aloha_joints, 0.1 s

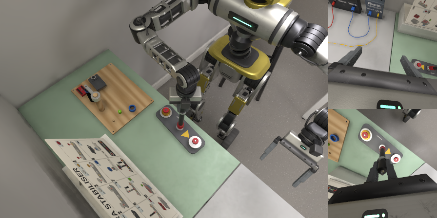R joints 80 15 -81 93 -99 97 -144, 423 -8 191, 0 0 -100, -65 76 0, 21. L joints -22 68 30 128 -119 66 21, 429 383 245, 69 -6 -72, -10 -99 -1, 110. Torso joints 471. Base. Camera 824 224 1004, -38 -31 -87, -64 77 1
[-0.377, 1.192, 0.517, 2.235, -2.069, 1.157, 0.372, 1.00, 1.395, 0.265, -1.406, 1.627, -1.733, 1.698, -2.515, 0.19, 0.471, 0.000, 0.000, 0.000]

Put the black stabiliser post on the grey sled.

[-0.377, 1.191, 0.518, 2.235, -2.069, 1.157, 0.372, 1.00, 1.394, 0.270, -1.407, 1.632, -1.732, 1.698, -2.514, 0.11, 0.471, 0.000, 0.000, 0.000]
